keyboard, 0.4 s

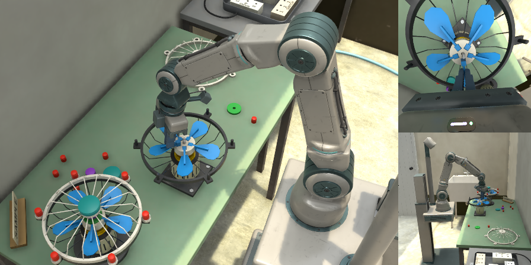R -83 1024 810, -10 99 -10, 39 -5 -92, 4. Base. Camera 1199, 0 77 64, 100 0 0

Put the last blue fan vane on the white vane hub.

> d1 f1 s1 x1
